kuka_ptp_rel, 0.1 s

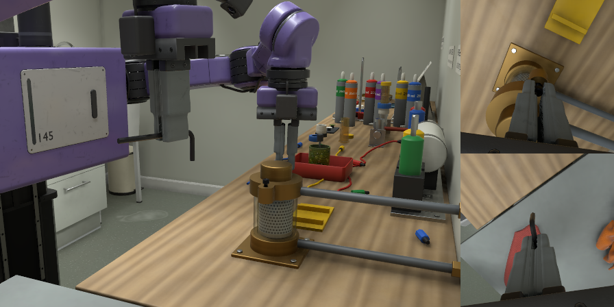R joints 107 42 100 83 -23 -143 -153, 538 -222 239, 1 2 -100, 96 -29 1, 4. L joints 96 26 98 82 -41 -127 34, 543 84 140, 0 0 -100, 93 37 0, 9. Torso joints 681. Base. Camera 833 -613 323, -48 85 -22, 87 50 0

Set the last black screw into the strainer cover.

R: GRIP(0.2)
L: GRIP(22.5)
